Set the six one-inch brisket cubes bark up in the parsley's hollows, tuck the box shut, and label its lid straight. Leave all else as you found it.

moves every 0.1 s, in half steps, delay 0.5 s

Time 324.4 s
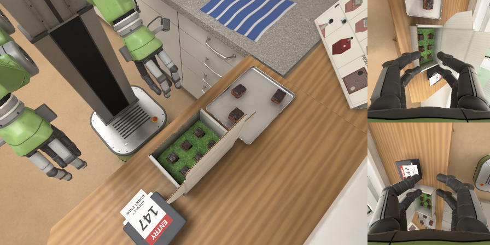C565 R432609278530590467440544566032t518476646i518524647m482524647r482476647e381605345 L484609325542578454553438442032t518524647i518476646m482476647r482524647e446617404

hold
hold
hold
L503500500502502499500
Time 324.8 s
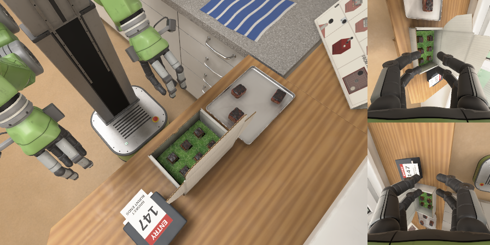C565 R435610278529590467439544566032t518476646i518524647m482524647r482476647e382605345 L487610325541579454553438442032t518524647i518476646m482476647r482524647e447617404

L505506494508518494500
L510512483516536489500
L516518474526550484500
L520522469529556482500
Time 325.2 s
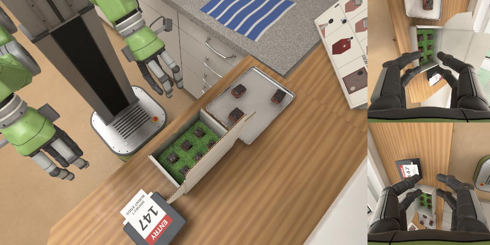C565 R433610278530590467439544566032t518476646i518524647m482524647r482476647e381605345 L485609325542579454553438442032t518524647i518476646m482476647r482524647e447617404

L521524468531560481500
L520524466531560481500
L518522466529560482500
L513524466529560482500
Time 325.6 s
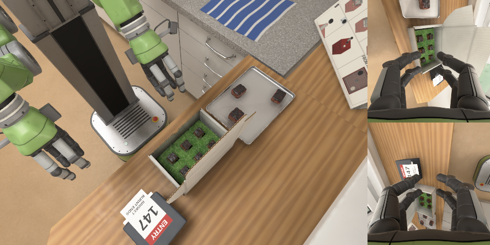C565 R433610278529590467439544566032t518476646i518524647m482524647r482476647e381605345 L487611323539580454543440432032t518524647i518476646m482476647r482524647e448616403

L513526466528560481500
L512526468528558481500
L512530468526556482500
L510534469526552484500
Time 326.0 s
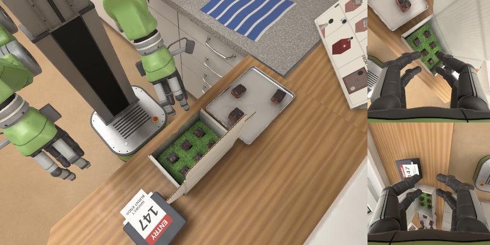C565 R434610278529590467439544566032t518476646i518524647m482524647r482476647e381605345 L491616316531585458502456410032t518524647i518476646m482476647r482524647e451612398

L508544470521546485500
L508554473518538487500
L505562479511524492500
L502562486
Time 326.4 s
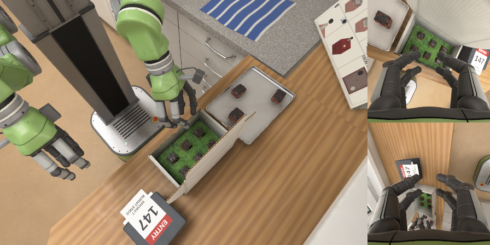C565 R433610278529590467439544566032t518476646i518524647m482524647r482476647e381605345 L494622308526590465458478412032t518524647i518476646m482476647r482524647e454607391

L500548493
L500530497
hold
hold
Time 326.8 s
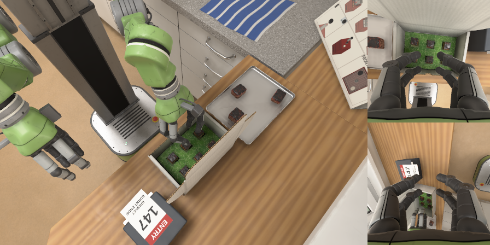C565 R433610278529590467439544566032t518476646i518524647m482524647r482476647e381605345 L496632301525593472430498429032t518524647i518476646m482476647r482524647e456605386

L500498503
hold
hold
hold
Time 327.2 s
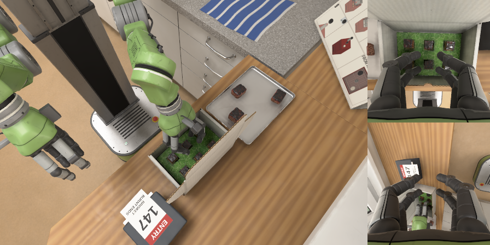C565 R433610278529590467439544566032t518476646i518524647m482524647r482476647e381605345 L496642299525593473427500432032t518524647i518476646m482476647r482524647e456608385

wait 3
L502520499503500505500
L504540495507502507500
L503542498
L500528500501500502500
L500512503
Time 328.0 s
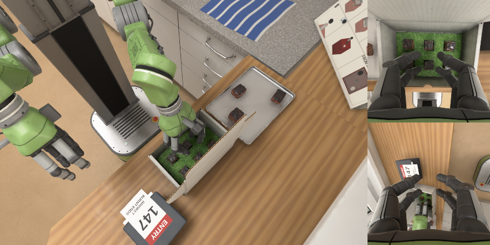C565 R433610278529590467439544566032t518476646i518524647m482524647r482476647e381605345 L496642299525593473427500432032t518524647i518476646m482476647r482524647e456609385

hold
L500498503
hold
Lt500497500i500503500m500503500r500497500
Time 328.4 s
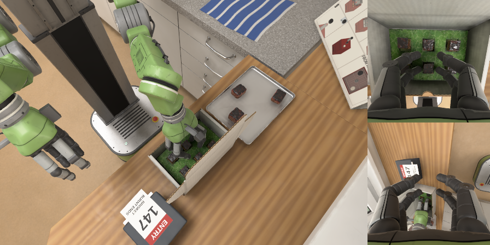C565 R433610278529590467439544566032t518476646i518524647m482524647r482476647e381605345 L497650298522595476426500432032t518524647i518476646m482476647r482524647e457609383

Lt500494500i500505500m500505500r500495500
Lm500505500
Lt500499500i500502500m500502500r500498500
Lt500496498i500506498m500506498r500494498
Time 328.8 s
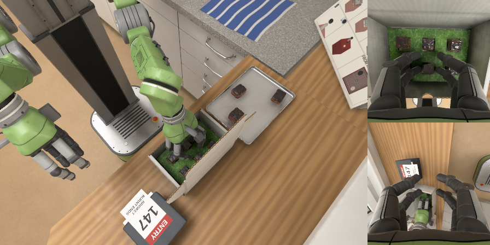C565 R433610278529590467439544566032t518476646i518524647m482524647r482476647e381605345 L497651298522595476427500432032t518524647i518476646m482476647r482524647e457610384

Lt500495498i500507498m500508498r500492498
L500498503499500498500i500507498m500508497
L498494504493500493500r500493498
L496492505484500484500m500507498
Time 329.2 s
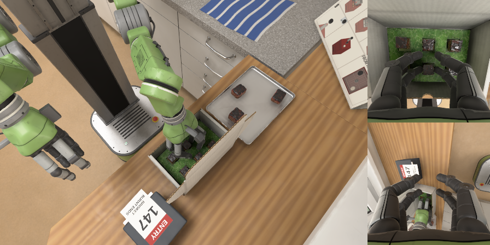C565 R433610278529590467439544566032t518476646i518524647m482524647r482476647e381605345 L497651298522595476427500432022t518518647i518480646m482480647r482520647e457610384

L494494509478500479500t500504501i500496502m500501500r500499500
L494496509476500476500t500504502i500495502m500501501r500498500
L496502508479500480500
L496510505488500489500m500503500
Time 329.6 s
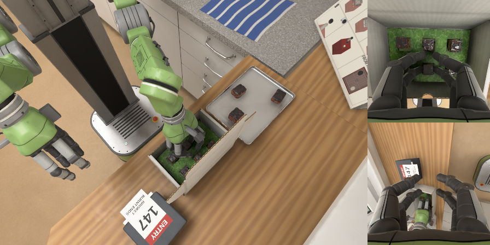C565 R433610278529590467439544566032t518476646i518524647m482524647r482476647e381605345 L497651298523594475427500432012t518514645i518487645m482481646r482519646e457610384

L500508503494500495500r500497500
Lm500504499
Lr500496499
Lm500504499
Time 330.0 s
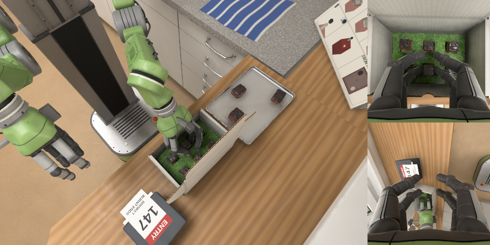C565 R433610278529590467439544566032t518476646i518524647m482524647r482476647e381605345 L496649299536585461427500432017t518517646i518484646m482480647r482519647e452618392

Lt500502500i500497500m500502499r500499499
Lt500505500i500495500m500499499r500502499
Lm500498499
Lr500502499
Lm500497500r500502500
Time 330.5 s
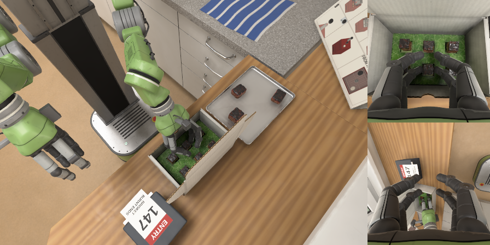C565 R433610278529590467439544566032t518476646i518524647m482524647r482476647e381605345 L496650299539582458427500432019t518518647i518483646m482481647r482519647e450621396

Lm500497500r500503500
hold
hold
Lm500498500
Lr500501501
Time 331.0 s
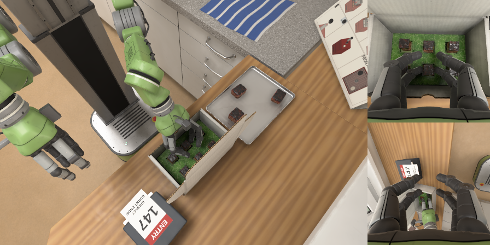C565 R433610278529590467439544566032t518476646i518524647m482524647r482476647e381605345 L496651299539582458427500432029t518523647i518478646m482480646r482521646e450621396

hold
Lm500499501
Lm500501501
Rt500502500i500499500m500499500r500501500 L500496500
Rt500503499i500494498m500494498r500506498 L500480500
Rt500501500i500499500m500499500r500501500 L500458503m500501500
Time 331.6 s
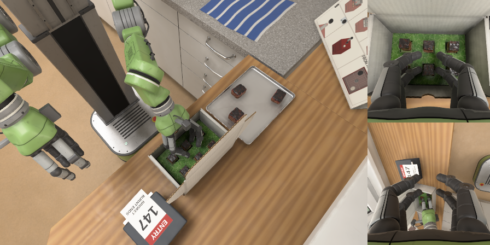C565 R433610278529590467439544566032t518476646i518524647m482524647r482476647e381605345 L496651299539582458427500432029t518523647i518478646m482477646r482523646e450621396

L500428507r500499500
L504408512500498503500
L515398521496488508500
R501498502 L528402529493474515500
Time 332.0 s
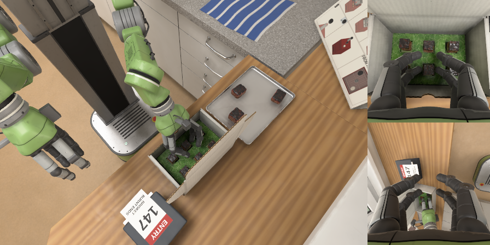C565 R433610278529590467439544566031t518476646i518524647m482524647r482476647e381605345 L496650299539582458427500432029t518523647i518478646m482477647r482523647e450621396

R515498497 L535424532491466519500
R530496494502500499500e521500478 L537448528489462522500
R539492490503500498500 L537464525489462522500
R545492488503500498500 L539466524489462522500
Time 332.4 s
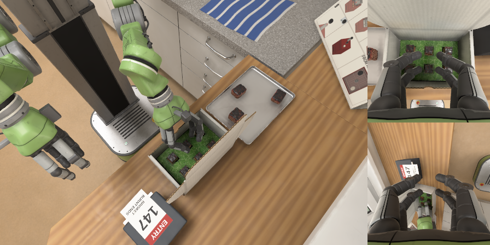C565 R433610278529590467439544566029t518477646i518522647m482522647r482478647e381605345 L496637300539582458427499432029t518523647i518478646m482477647r482523647e451616394

R553490485503500498500 L537464525489462522500
R557492484502498496500 L536466526487462524500
R559490483502498496500 L536466526487462524500
R559490483504500495500 L534466525489462522500
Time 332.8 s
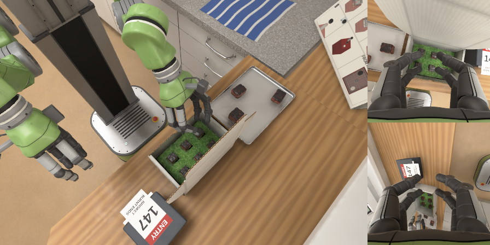C565 R436609277530590468440544567029t518477646i518522647m482522647r482478647e383605343 L503621305537584460444486418029t518523647i518478646m482477647r482522647e455609391

R562490484504500495500 L536466524489460522500
R562492481502500496500 L536468524489460522500
R562492481503500498500 L537470518487462524500
R561490482505500497500 L535474512487462524500
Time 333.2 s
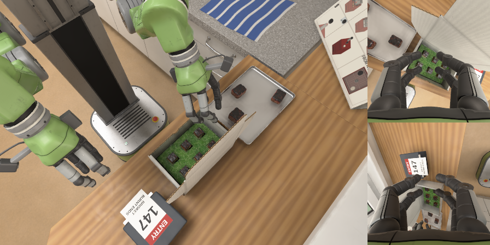C565 R447608273531590471440543568029t518477646i518522647m482522647r482478647e390602336 L511615310533587463472471408029t518523647i518478646m482477647r482522647e461605390

R559490483504498495500 L537480504489462522500
R557492484502498496500 L535484495489462522500
R556492483502500496500 L534488486488464521500
R552492483505500497500 L531494478489466520500
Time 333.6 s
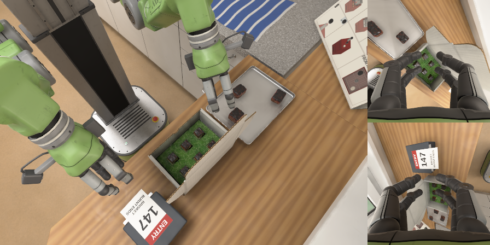C565 R460607269533591473441542569029t518477646i518522647m482522647r482478647e399599329 L518608315529589464504462408029t518523647i518478646m482477647r482522647e467600388

R545500488507500500500 L529504475495470521500
R538510491509498506500 L525512473500474522500
R531520493511496509500 L519520472505480521500
R524524493515498511500 L516524474507484520500
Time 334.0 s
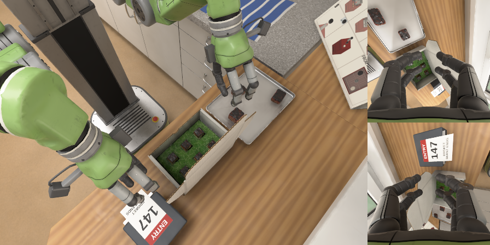C565 R473605265534591477441540570029t518477646i518522647m482522647r482478647e408594323 L526604315523590464536457417029t518523647i518478646m482477647r482522647e474595386

R516530499515498511500 L510532479511492519500
R508532501512498511500 L501536487514500517500
R502528503507498507500 L495532493510502510500
R501520504 L494522499
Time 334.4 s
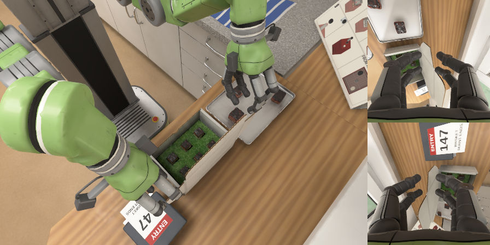C565 R483606262533593482440535572029t518477646i518522647m482522647r482478647e415588319 L532605310517592465560462429029t518523647i518478646m482477647r482522647e481591381

L495512503
R496502505
hold
hold
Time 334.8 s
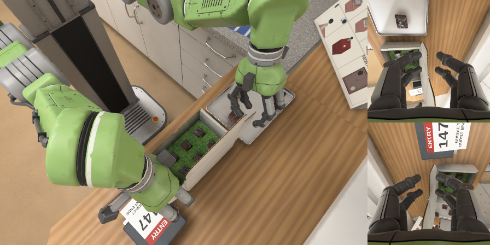C565 R488612261525597493436522574029t518477646i518522647m482522647r482478647e420582315 L535612305506596474569478431029t518523647i518478646m482477647r482522647e486584375

hold
hold
R496498501
hold
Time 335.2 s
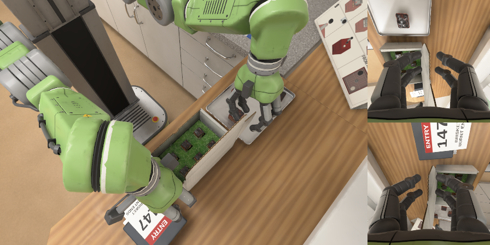C565 R488615261524597494435521574029t518477646i518522647m482522647r482478647e420583315 L534615305504597476569480430029t518523647i518478646m482477647r482522647e486585375

hold
L497498502
hold
hold
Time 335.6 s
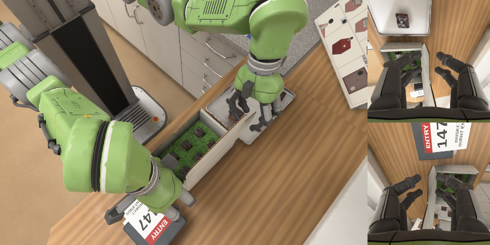C565 R488615261524597494435521574029t518477646i518522647m482522647r482478647e420583315 L534615304504597475569479430029t518523647i518478646m482477647r482522647e486585375

Rt500504500i500494500m500494500r500506500 Lt500494500i500504500m500506500r500495500
hold
Rt500504500 Lt500494500i500504500m500506500r500495500
Rt500504501i500494500m500494500r500506500 Lt500494500i500504500m500506500r500495500
Rt500504501i500494500m500494500r500506500 Lt500494500i500504500m500506500r500495500
Rt500505500i500494500m500494500r500506500 Lt500494500i500504500m500506500r500495500
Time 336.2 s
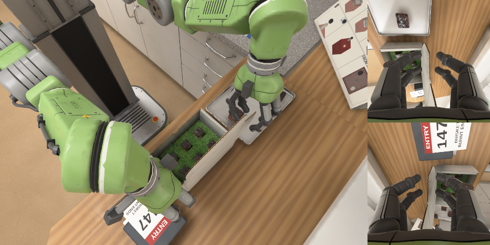C565 R488615261524597494435521574029t518477646i518522647m482522647r482478647e420583314 L534615304504597475569479430029t518523647i518478646m482477647r482522647e486585375

Rt500506500i500494500m500494500r500506500 Lt500494500i500504501m500506500r500494500
Rt500506500i500494500m500494500r500506500 Lt500494500i500504501m500506500r500494500
Rt500506500i500494500m500494500r500506500 Lt500494500i500505500m500506500r500494500
Rt500506500i500495500m500495500r500505500 Lt500499500i500506500m500505500r500494500
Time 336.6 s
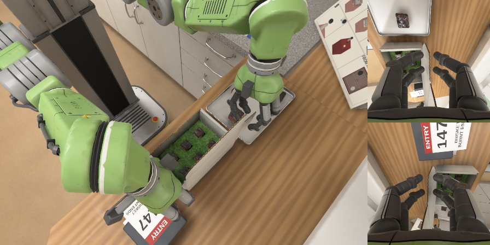C565 R488615261524597494435521574018t518482647i518516647m482516647r482484647e420583314 L534615304504597475569479430018t518516647i518482646m482484647r482517647e486585375

Ri500498499m500498499r500503499 Li500506499m500501499
Rt500506497i500491495m500490495r500510495 Lt500497499i500502499m500504498r500497499
Rt500510494i500483491m500483491r500517491 Lt500491496i500508496m500511495r500490495
Rt500513492i500478488m500478488r500522488 Lt500486493i500514493m500519491r500484491
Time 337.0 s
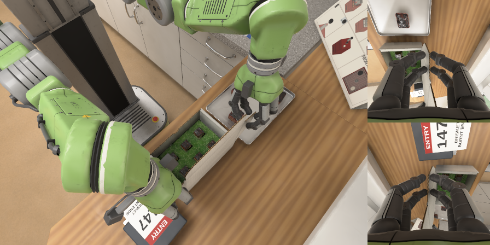C565 R488615261524597494435521574005t518488647i518509647m482509647r482491647e420583314 L534615304504597475569479430006t518508647i518486647m482491647r482511647e486585375

Rr500521489 Lt500484492i500520490m500524488r500480489
Lm500523488
R495496503500504500500i500480490 L496496505500496500500t500486493
R495496506500512500500 L496496505500488500500m500522489
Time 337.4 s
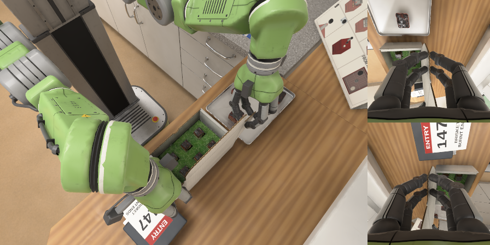C565 R488615261524597494435521574000t518492648i518508647m482508647r482492648e420583314 L534615305504597475569479430001t518508647i518491647m482491648r482508648e486585375

R492496510500522500500 L493496507500478500500
R490498514499532498500 L488498511499470498500
R489498515500536497500 L485498513497464500500
R488498518500538497500 L483500514497462500500
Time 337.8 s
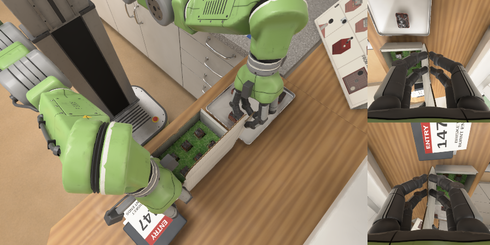C565 R488615261524597494435521574000t518492646i518506646m482507646r482493647e420583314 L534615304504597476569480430000t518505646i518491646m482493647r482506647e486585375

R488498518500538497500 L485500513496462501500
R488502518501538494500i500482490 L484502511496462501500
R490502517501538494500 L482500510495460503500
R491502519501540494500 L481502511495460503500
